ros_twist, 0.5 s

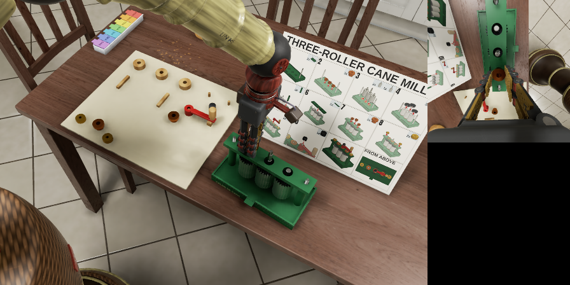R 675 46 163, 0 0 -100, -88 -48 0, 30. Camera 356 -373 898, 26 51 -82, 90 -44 1

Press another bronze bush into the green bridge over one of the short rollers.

twist: {linear: {x: 0.000, y: -0.001, z: -0.021}, angular: {x: 0.00, y: 0.00, z: 0.00}}
gripper: {position: 0.025}
